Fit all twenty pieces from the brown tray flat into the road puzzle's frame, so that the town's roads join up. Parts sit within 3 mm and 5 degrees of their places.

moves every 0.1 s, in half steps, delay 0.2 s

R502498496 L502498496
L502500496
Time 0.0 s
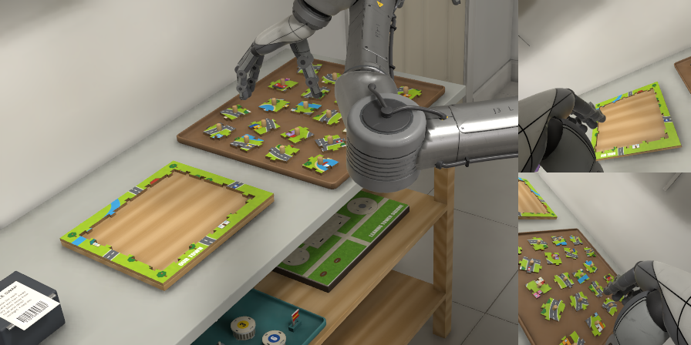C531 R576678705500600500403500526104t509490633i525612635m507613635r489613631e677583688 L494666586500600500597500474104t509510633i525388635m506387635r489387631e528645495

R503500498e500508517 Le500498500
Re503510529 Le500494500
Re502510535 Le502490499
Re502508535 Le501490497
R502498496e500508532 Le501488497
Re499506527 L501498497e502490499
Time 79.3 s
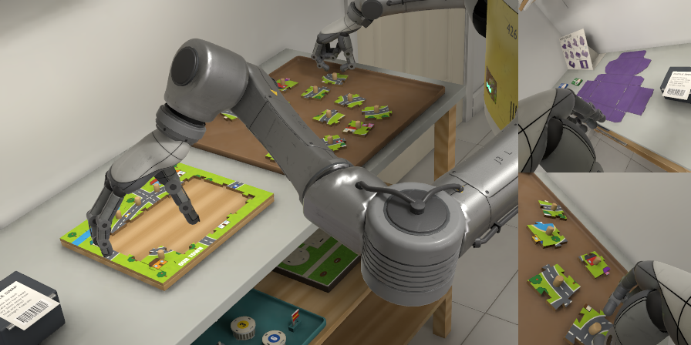C531 R525734747499600500405500532014t516529623i518572624m507547580r489544571e628674701 L446666489501600500594499535104t509510633i525388635m506387635r489387631e527641433

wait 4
R501496497
hold
hold
hold
R502508499t501504500i501496500
R501518497t501506500i501494500
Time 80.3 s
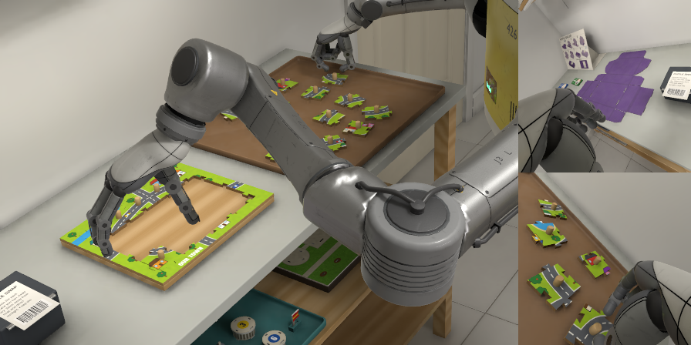C531 R525735747500600500405500532014t516529623i518572624m507547580r489544571e628674701 L446666489501600500594499535104t509510633i525388635m506387635r489387631e527641433

R501518497t501506500i501494500
R502514499t501506500i500494500
Rt501506500i500494500
R503500498t501506500i501494500
Rt500502499i500498499
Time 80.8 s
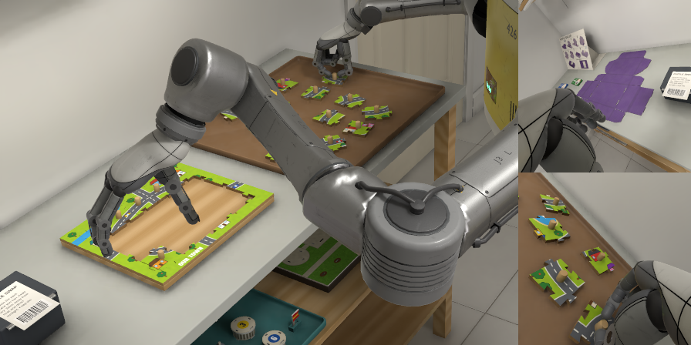C531 R525739747500600500405500532004t517536623i519565624m507547580r489544571e627676700 L446666489501600500594499535104t509510633i525388635m506387635r489387631e527641433

Rt501503498i501496497m499500499r500500498
Rm500500497r500500497
R502496499t501505499i501495498m500500496r500500497
R502484499i500496499r500500497
R501468497500502500500m500500497r500501497
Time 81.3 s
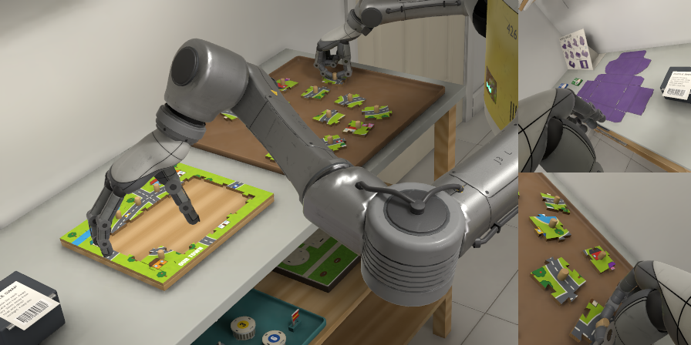C531 R525739747500600500405500532000t518538622i519563624m507547579r489544570e627676700 L446666489501600500594499535104t509510633i525388635m506387635r489387631e527641433

R498458489500504500500
R487452477
R466464451500502500500
R448478424500504500500
R439490411500504500500
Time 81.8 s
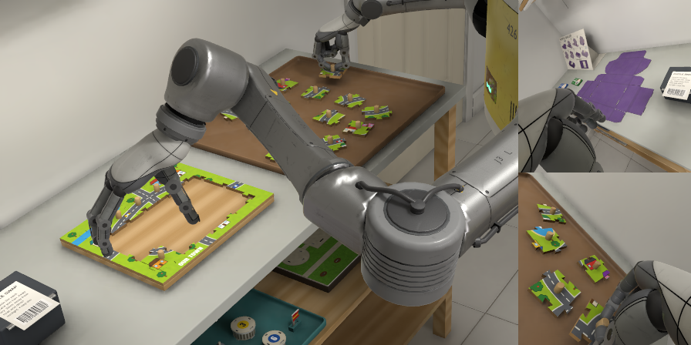C531 R524731745499600500406500534000t518539623i519563624m507547574r489545566e628673701 L446666489501600500594499535104t509510633i525388635m506387635r489387631e527641433

R439496411500504500500
R437498410
R437496410498502501500
R437496410498504501500
R439498411
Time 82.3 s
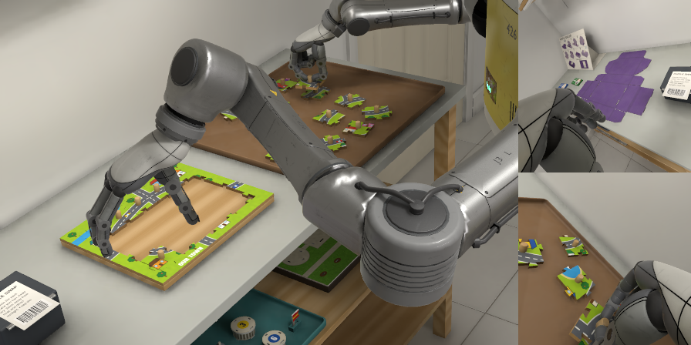C531 R509729725500600500407500537000t518539623i519563624m507547574r489545566e619682700 L446666489501600500594499535104t509510633i525388635m506387635r489387631e527641433

R439498411500502500500
R440496410500504500500
R439496408
R437498410500502500500
R439496411500504500500
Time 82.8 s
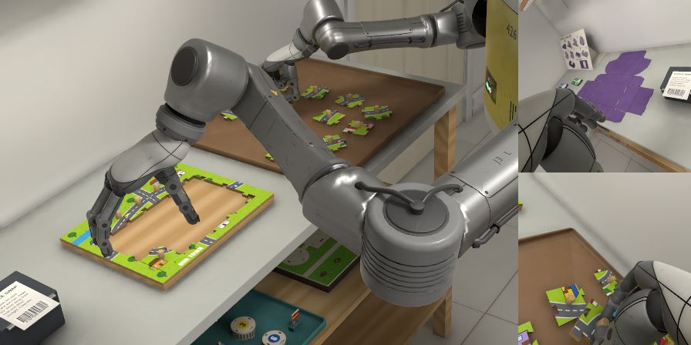C531 R490728698500600500409500541000t518539623i519563624m507547574r489545566e601692697 L446666489501600500594499535104t509510633i525388635m506387635r489387631e527641433

R439496411499504503500
R439498408
R440498410500502500500
R439496411500504500500
R439496411
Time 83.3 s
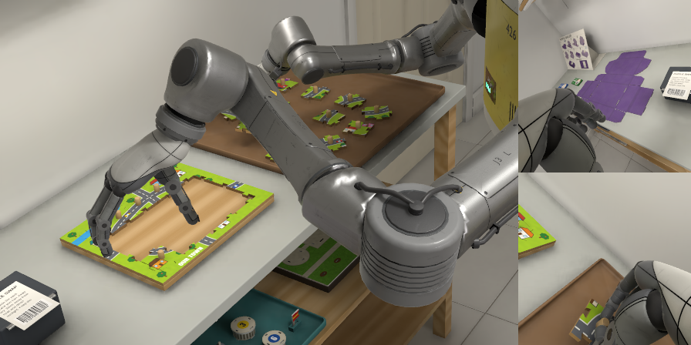C531 R472729674499600500410499543000t518539623i519563624m507547574r489545566e578702689 L446666489501600500594499535104t509510633i525388635m506387635r489387631e527641433

R439498411498504501500
R437498410
R440496410501502502500
R440496410501504502500
R439498411e419496432
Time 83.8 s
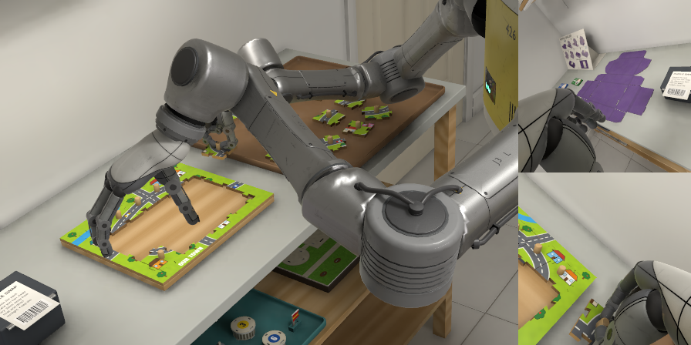C531 R455729649499600500412499547000t518539623i519563625m507547574r489545566e553708674 L446666489501600500594499535104t509510633i525388635m506387635r489387631e527641433

R439498411500504500500e423490431
R440496413
R441496412499502503500
R440496410499504503500
R440498413
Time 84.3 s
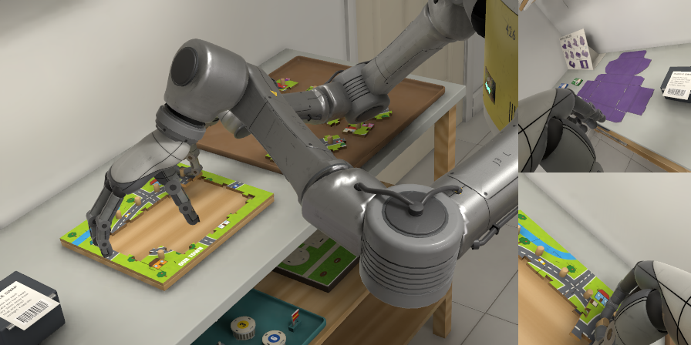C531 R437728625500600501413500550000t518539623i519563625m507547574r489545566e532707655 L446666489501600500594499535104t509510633i525388635m506387635r489387631e527641433

R440498413499504503500
R440498413499504503500
R440500413e444456415
R443502418499504503500e449452416
R458510439
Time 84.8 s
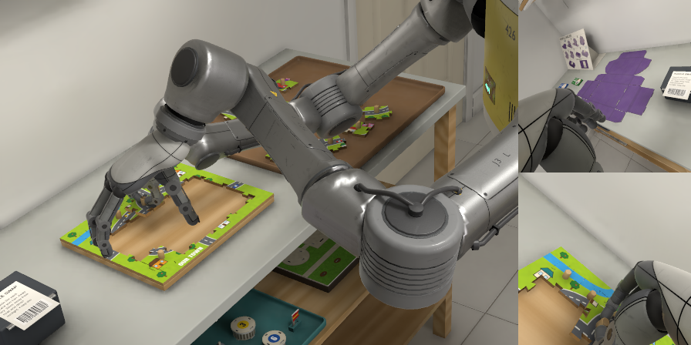C531 R420728600499600501415499553000t518539623i519563625m507547574r489545566e516700632 L446666489501600500594499535104t509510633i525388635m506387635r489387631e527641433

R475518464499502503500
R490522485
R501520497
R503512505498500501500
hold
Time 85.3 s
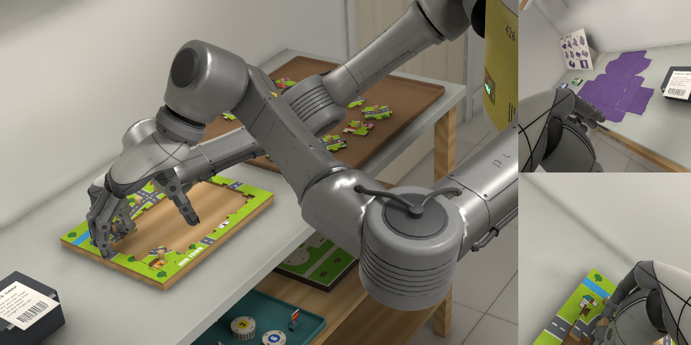C531 R409732585499600502416498555000t518539623i519563625m507547574r489545566e508692616 L446666488501600500594499535104t509510633i525388635m506387635r489387631e527641433

hold
hold
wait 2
R503498505t500503499i501495498m500500499
hold
hold
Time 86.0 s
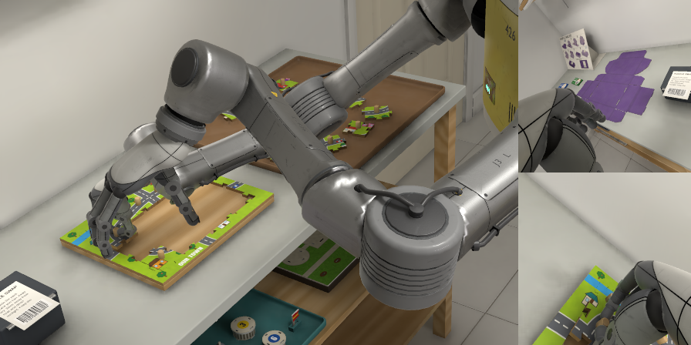C531 R409734586498600501416498555000t518539623i519563625m507547574r489545566e509693616 L446666488501600500594499535104t509510633i525388635m506387635r489387631e528641433

hold
R503500501
R502502499503498501500
R502504499
R503502501
